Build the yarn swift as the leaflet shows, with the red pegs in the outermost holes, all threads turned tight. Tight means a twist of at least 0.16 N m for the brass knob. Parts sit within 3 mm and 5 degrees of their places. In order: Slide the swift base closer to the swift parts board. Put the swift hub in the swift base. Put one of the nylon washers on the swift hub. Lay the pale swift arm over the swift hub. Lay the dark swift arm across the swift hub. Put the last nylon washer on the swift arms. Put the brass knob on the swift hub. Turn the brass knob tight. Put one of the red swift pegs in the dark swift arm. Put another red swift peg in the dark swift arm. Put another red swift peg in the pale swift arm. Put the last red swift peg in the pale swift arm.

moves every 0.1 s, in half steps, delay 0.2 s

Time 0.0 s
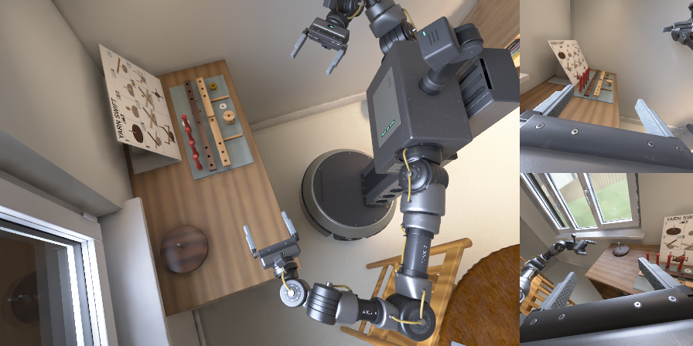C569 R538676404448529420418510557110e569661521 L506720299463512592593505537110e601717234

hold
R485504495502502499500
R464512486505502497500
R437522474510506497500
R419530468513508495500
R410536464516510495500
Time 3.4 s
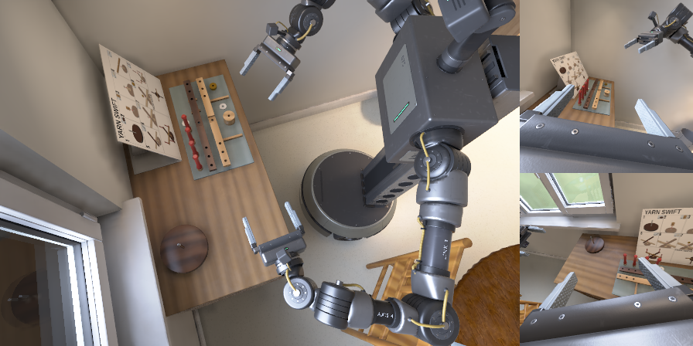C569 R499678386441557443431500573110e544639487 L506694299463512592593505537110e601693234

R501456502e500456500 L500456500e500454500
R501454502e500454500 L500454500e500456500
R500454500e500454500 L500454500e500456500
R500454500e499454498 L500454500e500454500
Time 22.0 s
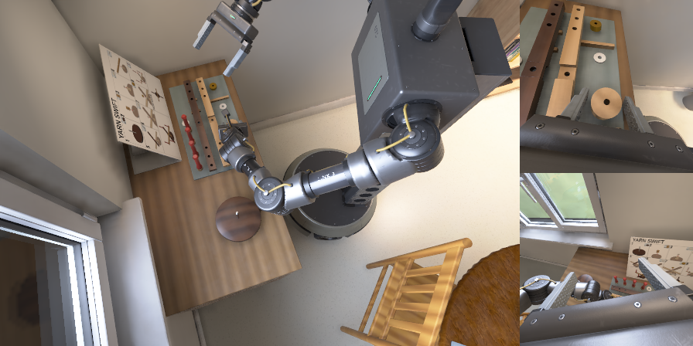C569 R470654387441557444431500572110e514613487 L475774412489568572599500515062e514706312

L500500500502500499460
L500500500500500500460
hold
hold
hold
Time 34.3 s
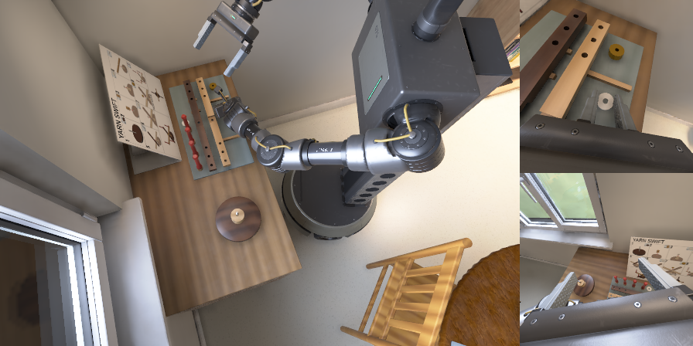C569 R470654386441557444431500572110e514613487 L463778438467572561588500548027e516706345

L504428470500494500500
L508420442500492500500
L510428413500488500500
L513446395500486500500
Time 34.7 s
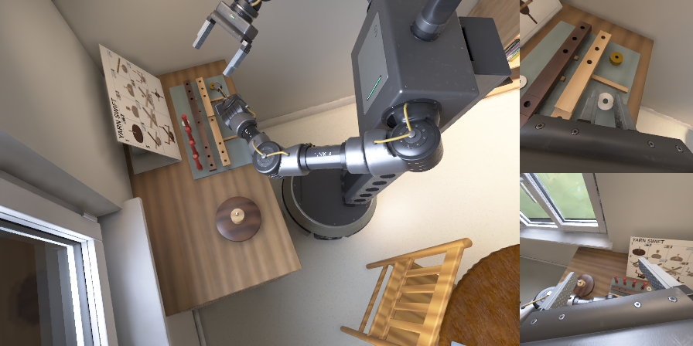C569 R469654387441557444431500572110e514613487 L463769434465573559586500551027e513704339

L514464388500486500500
L514474385500486500500
L515482383501484497500
L516486380501482497500
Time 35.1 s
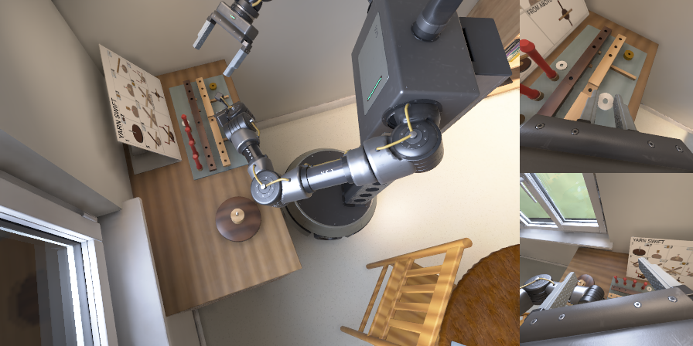C569 R469654386441557444431500572110e514613487 L466758414459572556581501559027e512703317

L516490380500482500500
L516492380500482500500
L515494383500482500500
L514496381500482500500
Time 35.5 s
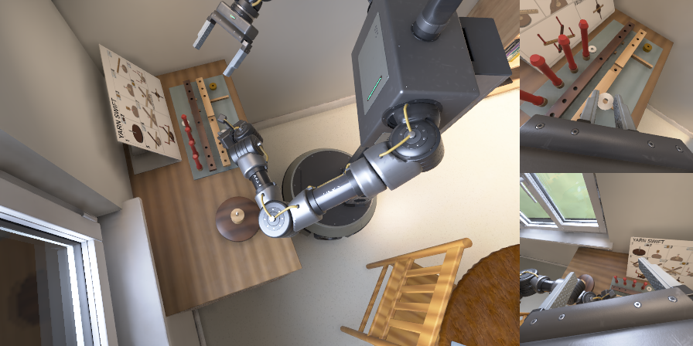C569 R470654387441557444431500572110e514613487 L469755389453572551573500568027e517702295

L514496381500482500500
L516496380500482500500
L517496382500482500500
L517496382500484500500
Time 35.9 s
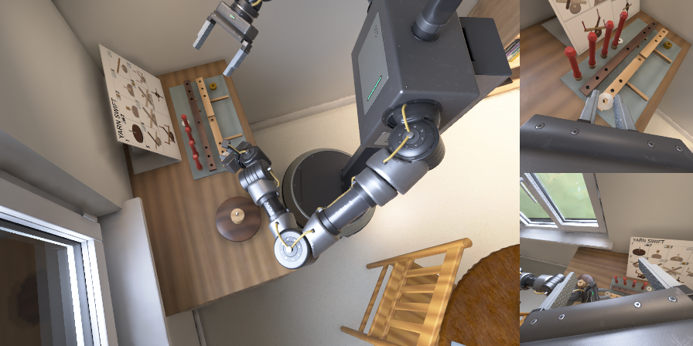C569 R469654387441557444431500572110e514613487 L472754365447572544564500577027e527699275

L515496383500484500500
L514494381500484500500
L514492381500486500500
L517490386500488500500
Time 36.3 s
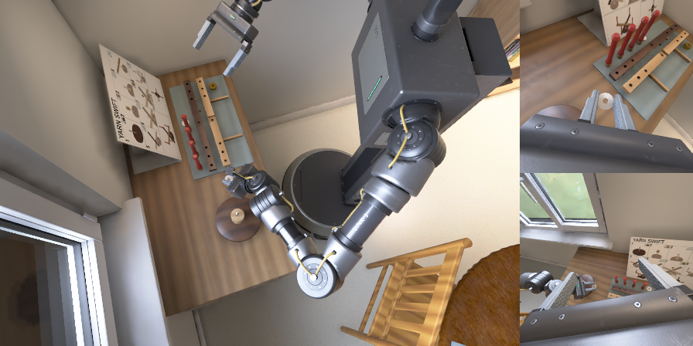C569 R470654387441557444431500572110e514613487 L475753341442572538554500584027e540694258

L514488404500490500500
L510490429500494500500
L504494463
hold
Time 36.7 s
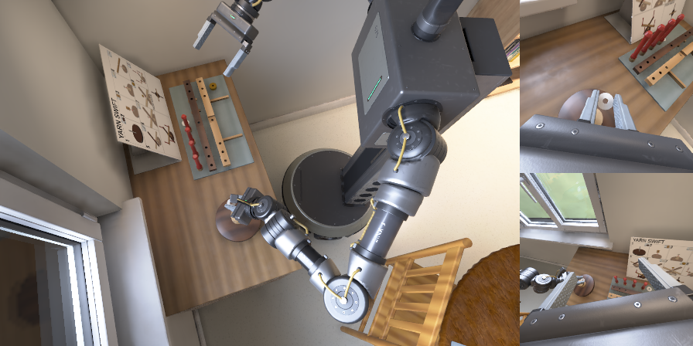C569 R470654386441557444431500572110e514613487 L478751319439572533547500588027e554685246

L500500500
hold
hold
L517500490
L533502481
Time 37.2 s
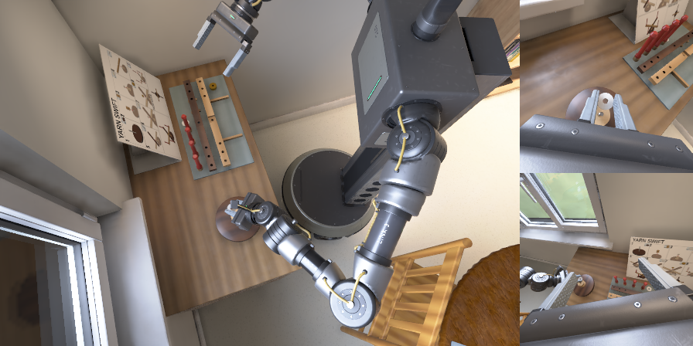C569 R469654387441557444431500572110e514613487 L478751316439572533547500588027e557683244

L528514484
L512522493
L502520499
hold
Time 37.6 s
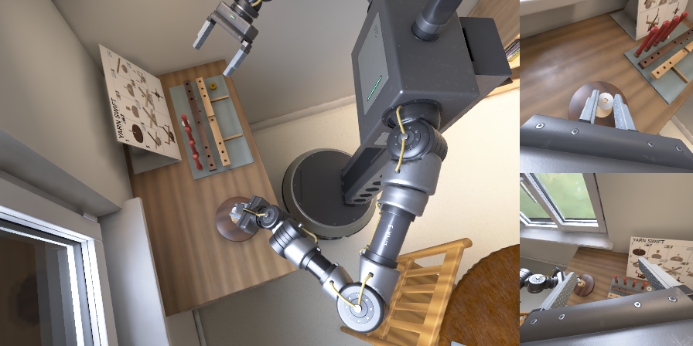C569 R470654386441557444431500572110e514613487 L482752314439572533547500588027e561681242

hold
hold
hold
hold
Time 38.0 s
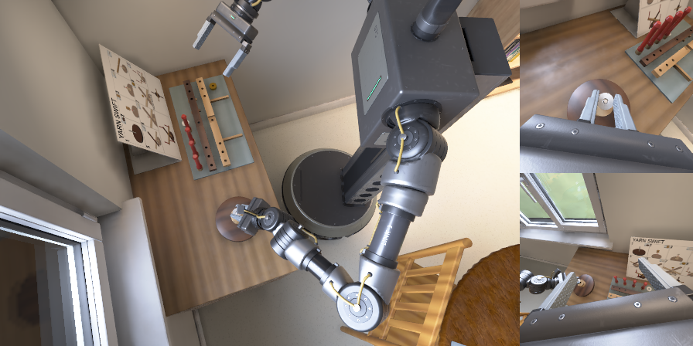C569 R469654387441557444431500572110e514613487 L482754314439572533547500588027e561683242

L500518500
L500536500
L501544502
L500540500
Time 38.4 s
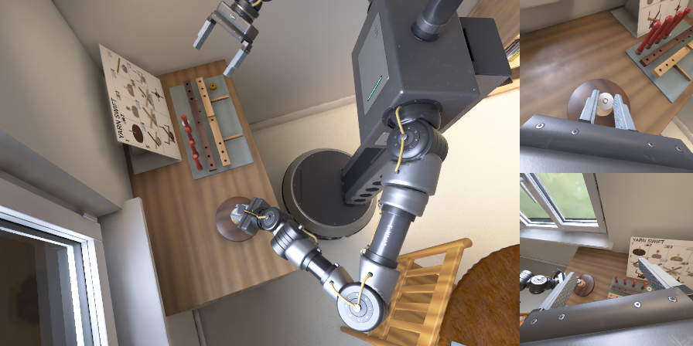C569 R470654387441557444431500572110e514613487 L483755313439572533547500588027e561683242

L500524500
hold
hold
hold
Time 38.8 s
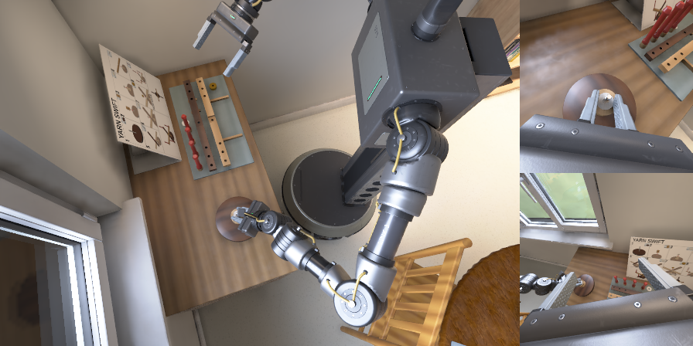C569 R470654386441557444431500572110e514613487 L482763314439572533547500588027e561687244

L500502500500498500514
hold
L500502500499500498500
hold
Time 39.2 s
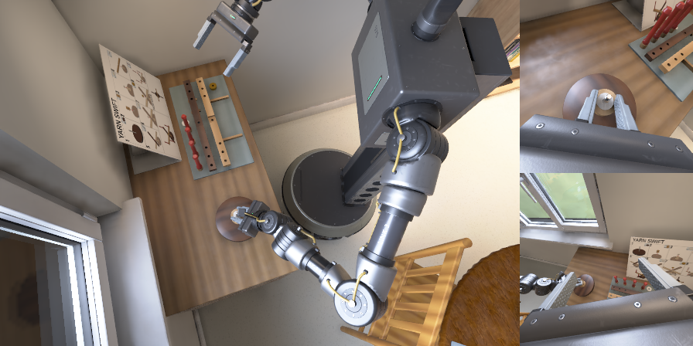C569 R470654387441557444431500572110e514613487 L483763314439572532546500589037e561688244

hold
hold
hold
L510484494
L520462491
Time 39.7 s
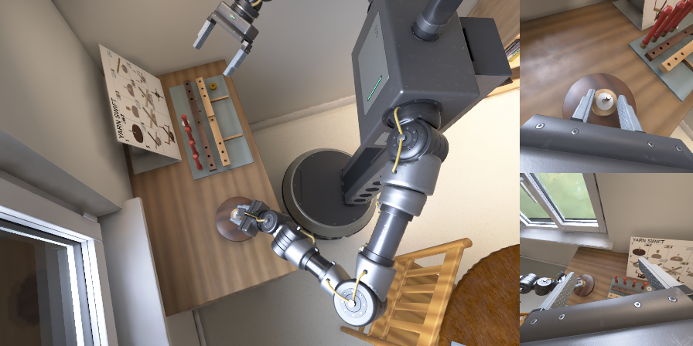C569 R470654387441557444431500572110e514613487 L483763314439573532547500588041e561688244

L526440494501504502500
L526434506501508502500
L513434539501512502500
L494442577501516502500
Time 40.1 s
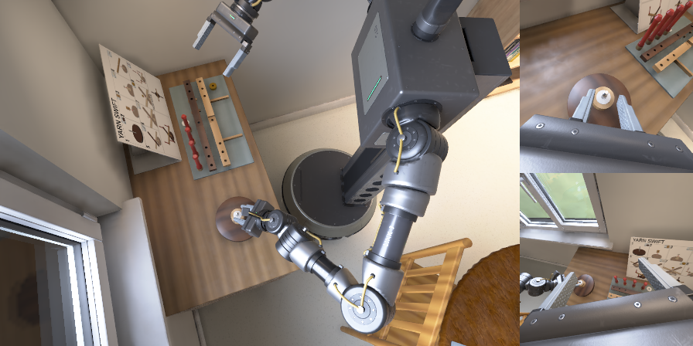C569 R469654386441557444431500572110e514613487 L487755312439572533548500588041e564683241

L477460604501522502500e430520534
L469478610501524502500
L465490611501526502500
L465498611501526502500
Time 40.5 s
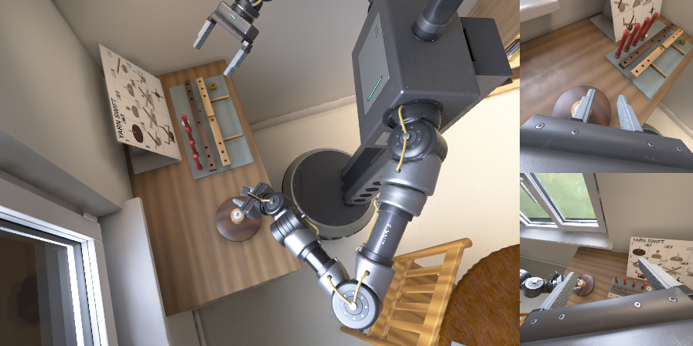C569 R470654387441557444431500573110e514613487 L485744328443571541559500581041e557682243

L462502610503526501500
L462508610503528501500
L460514611503528501500
L461518608502528503500
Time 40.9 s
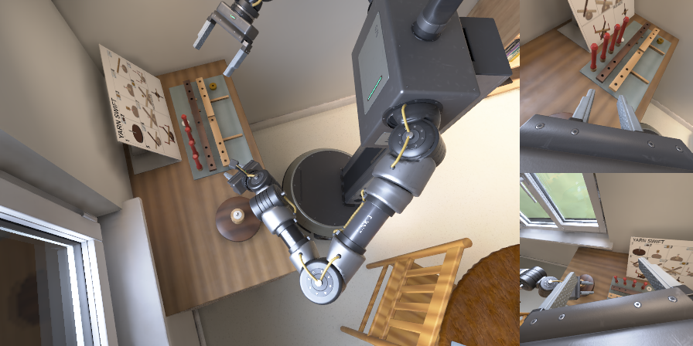C569 R470654386441557444431500572110e514613487 L478744350451570552572500569041e541689255

L462522605502528503500
L463526603504526502500
L461530604503524501500
L463536600501524502500
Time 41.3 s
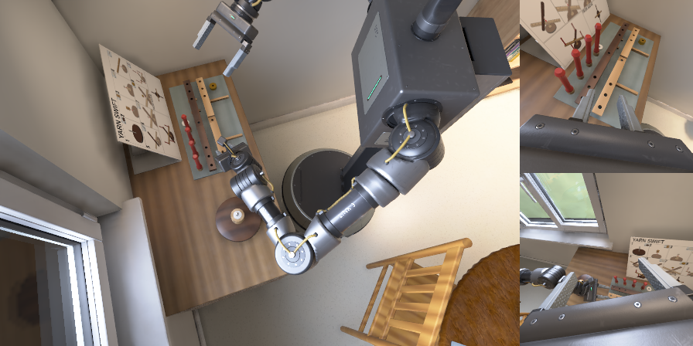C569 R469654387441557444431500573110e514613487 L470748372461569562585500553041e527695272

L466544596501522502500
L468550588503518501500
L474552571503514501500
L483544549501510502500
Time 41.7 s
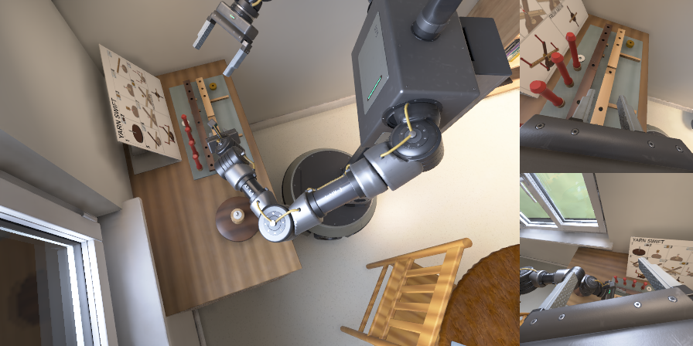C569 R469654387441557444431500573110e514613487 L462756393472567568592500538041e517699292

L492528523
hold
L501502497
hold
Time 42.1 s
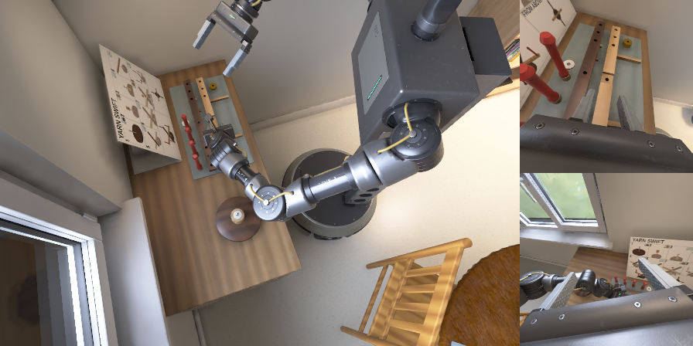C569 R469654387441557444431500572110e514613487 L459764402476567570595500533041e514702305

hold
L495520515
L490540527
L489552537502502499500
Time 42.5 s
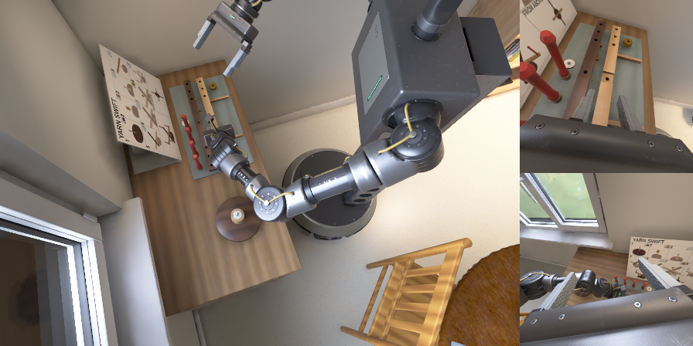C569 R470654387441557444431500572110e514613487 L459764402475567570594500533041e514702305

L487548533
L491542528
L493532520
L497518511
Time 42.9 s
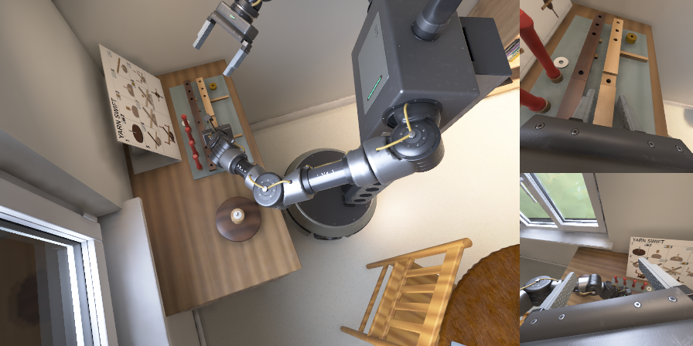C569 R469654387441557444431500573110e514613487 L457774409476566571595499532041e514705316

L498506504
hold
hold
L502500499500500500460
hold
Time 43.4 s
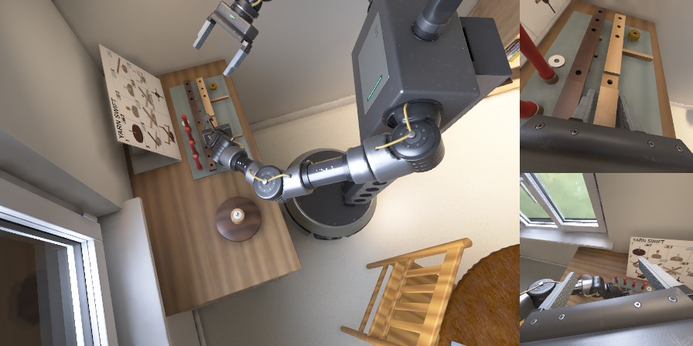C569 R470654387441557444431500572110e514613487 L456777411476566571595500532041e514706321

L500500500
hold
hold
hold
L500474500500498500500
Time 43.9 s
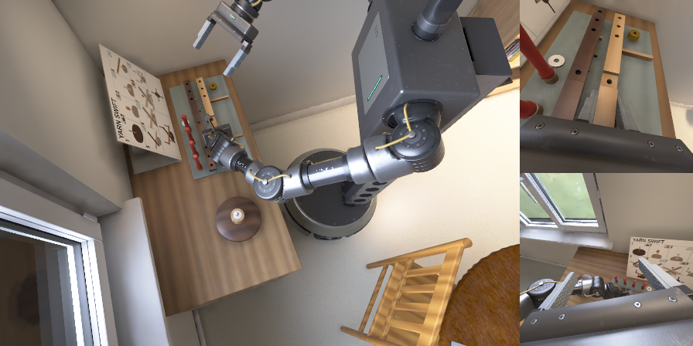C569 R470654387441557444431500572110e514613487 L456777411476566571595500532030e514706321

L501448497500494500500
L503418485501486502500
L511406468500480500500
L517406446500474500500
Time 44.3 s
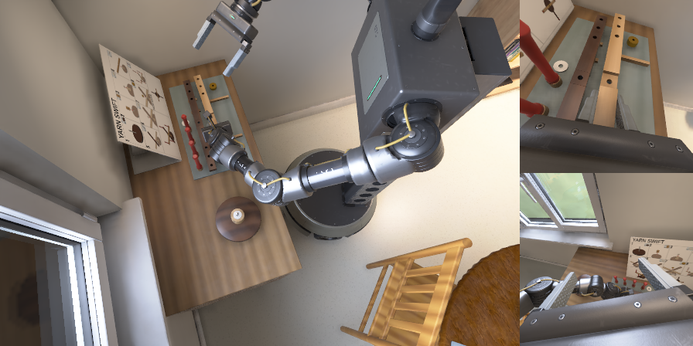C569 R469654387441557444431500572110e514613487 L456771410474567570594500535030e513705318

L525416428500470500500
L532434412502466499500
L536446403502464499500
L537462397500464500500
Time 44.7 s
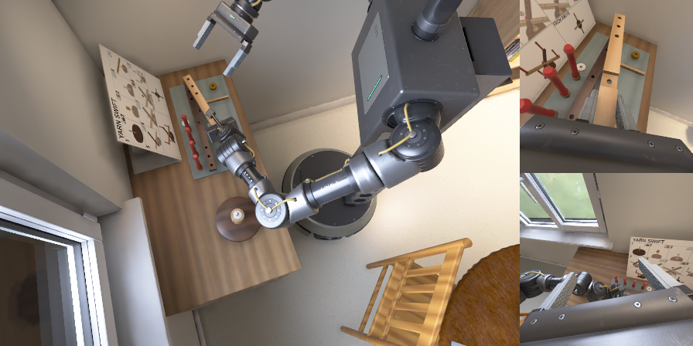C569 R469654387441557444431500572110e514613487 L460753398460567563585500553030e515702301

L539474392500462500500
L540482389500462500500
L542490390500464500500
L541494388500466500500
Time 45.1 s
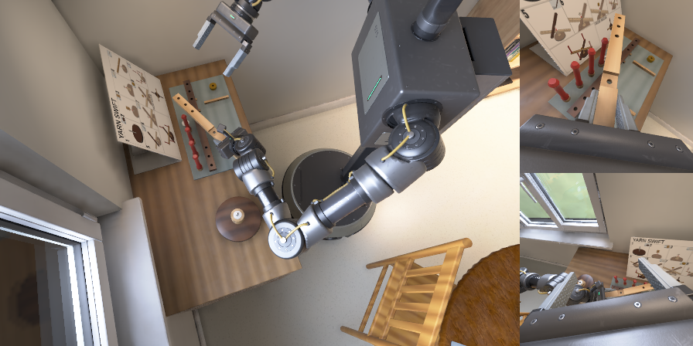C569 R469654387441557444431500572110e514613487 L467745377445567551568500573030e523701282

L542500390500470500500
L543508392500478500500
L543512392500484500500
L545514391e587464419
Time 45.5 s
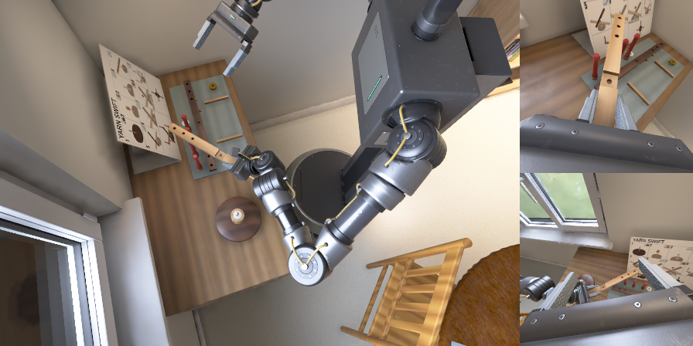C569 R469654387441557444431500572110e514613487 L476744354435567537549500587030e536699266

L545518395
L545524398500500500500
L542526401
L537524416
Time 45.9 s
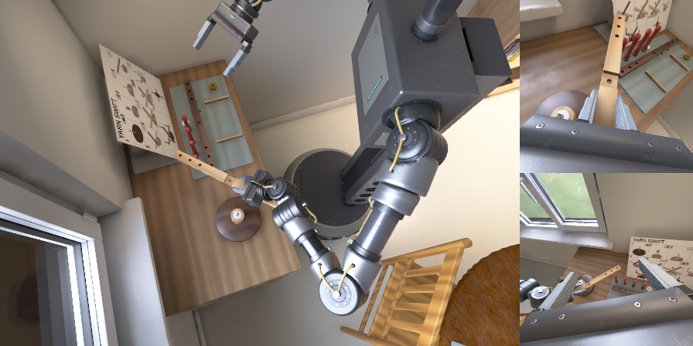C569 R470654386441557444431500572110e514613487 L485748333434567534545500589030e554693250

L527520438
L515514466
hold
L500500500
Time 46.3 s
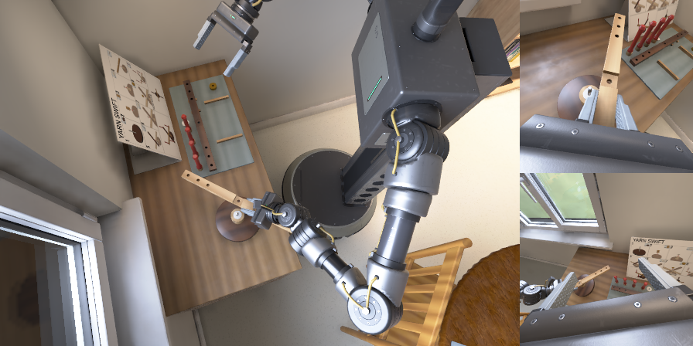C569 R470654386441557444431500572110e514613487 L492752317433567533545500589030e568685241

hold
hold
L497494483
L491492468
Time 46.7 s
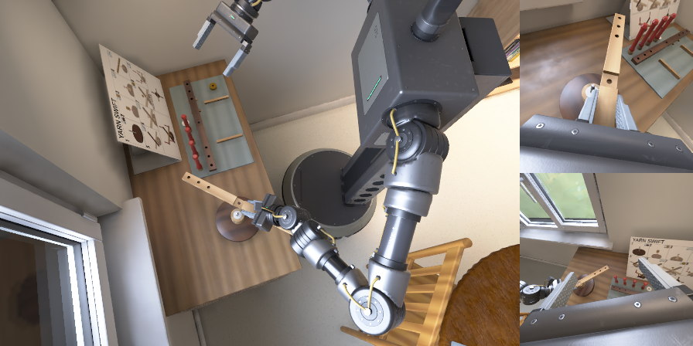C569 R469654387441557444431500572110e514613487 L492753317434567533545500589030e569684240

L490500462
L493512472
L497520483500498500500
L500520496
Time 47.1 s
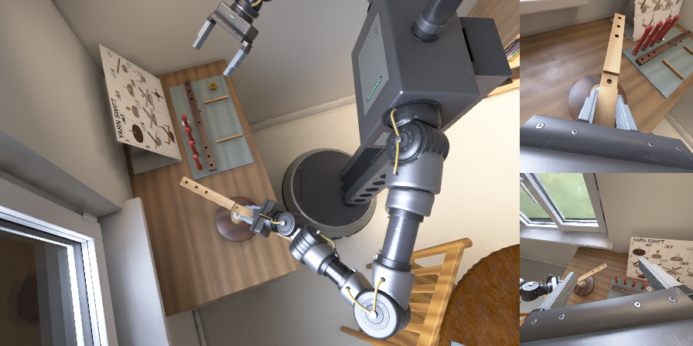C569 R470654386441557444431500572110e514613487 L490752311434567533545500589030e570681239

L500514500
hold
hold
hold
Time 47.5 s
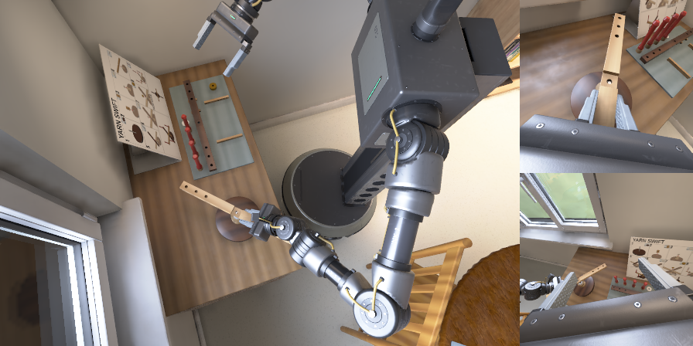C569 R469654386441557444431500572110e514613487 L490756310433567533544500590030e571683239

L501504502
L501512502
L500516500
L500514500
L500508500
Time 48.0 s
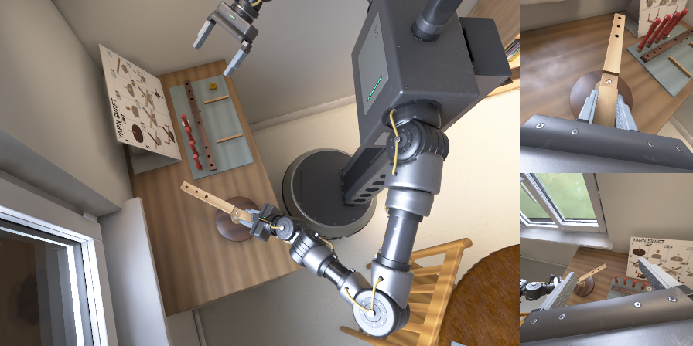C569 R469654387441557444431500572110e514613487 L490758310434567533544500590030e571683239

hold
hold
hold
L500508500
L500518500
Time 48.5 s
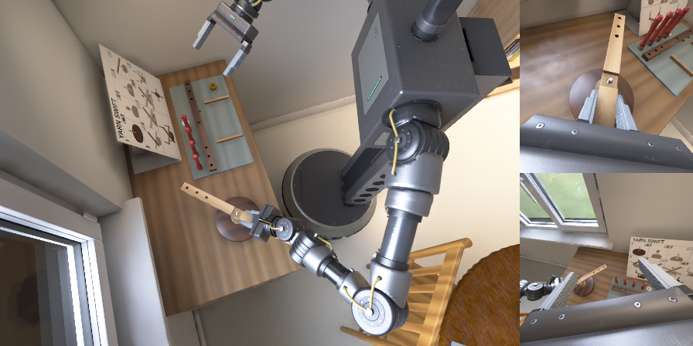C569 R469654386441557444431500572110e514613487 L490759310433567533544500590030e571685240

L500522500
L500520500
L500512500
hold
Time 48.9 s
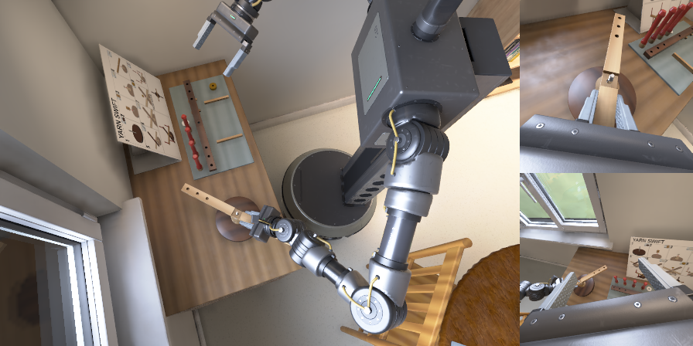C569 R469654386441557444431500572110e514613487 L490763310433567533545500590030e571687240

hold
L500500500500500500511
hold
hold
hold
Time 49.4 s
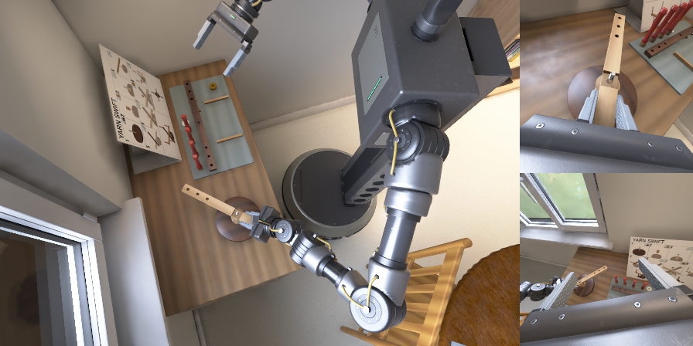C569 R470654387441557444431500572110e514613487 L490764310433567533544500590030e571688241

hold
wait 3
L511482496
L520462491
L518442492
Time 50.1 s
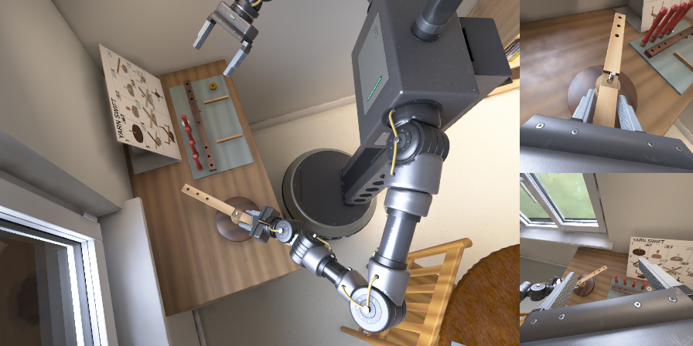C569 R470654387441557444431500572110e514613487 L490764310433567533544500590041e571688241

L505434497
L490436506
L480446509
L483468507
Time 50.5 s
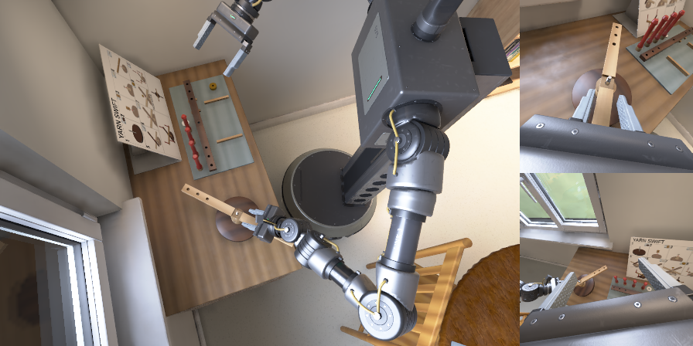C569 R470654386441557444431500572110e514613487 L493754308433567533544500590041e573680238

L493488504
hold
L500498500
hold
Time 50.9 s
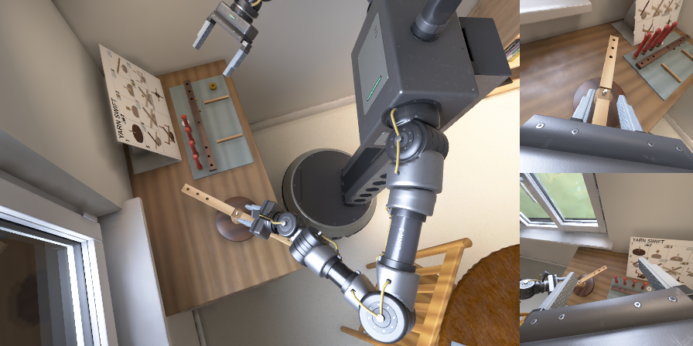C569 R469654387441557444431500572110e514613487 L490746310433567533544500590041e571677237

B500500502
B500500510
B500500521
B500500532
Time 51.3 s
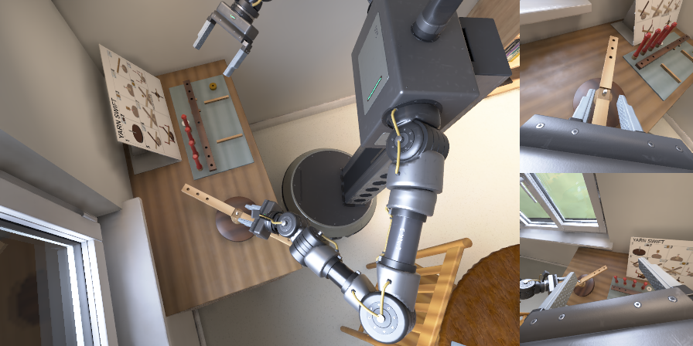C569 R470654386441557444431500572110e514613487 L490746309433567533544500590041e572677237

R501500495 L502500496 B500500542
B500500552
B500500560
R502500499 L502500499 B500500567
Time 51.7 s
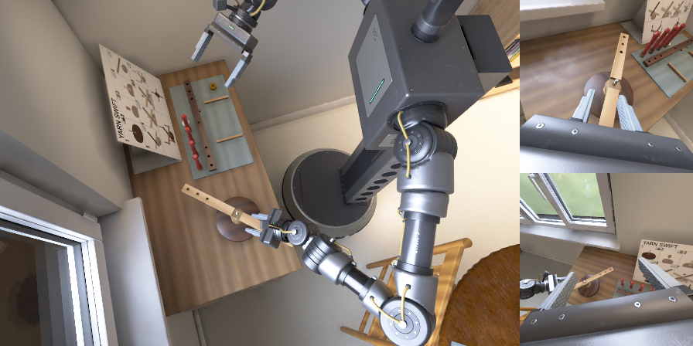C569 R470654374446557439425500566110e506613478 L497746299431567527536500593041e585677234

R502498499 B500500572
B500500576
R502498499 L502500499 B500500580
R502500499 B500500583
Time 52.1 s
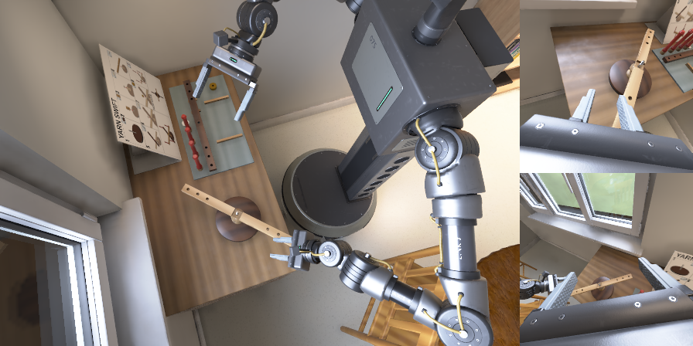C569 R476654347459557429414500550110e491613456 L517746279427567513518500598041e616677232

B500500582
B500500579
B500500575
B500500571
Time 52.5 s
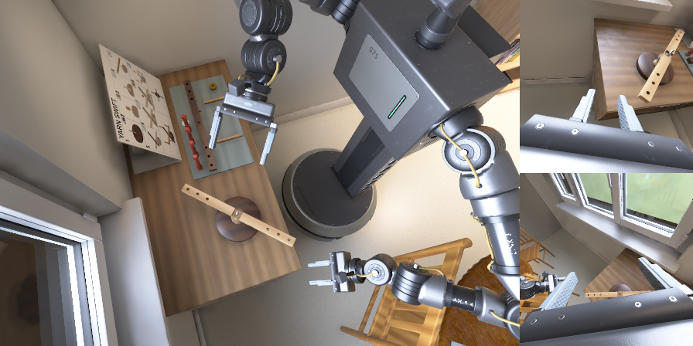C569 R491654316477557422404500528110e479613425 L547746260426567496494500600041e654677238

B500500566
R499500503 B500500558
B500500549
L497500502 B500500540
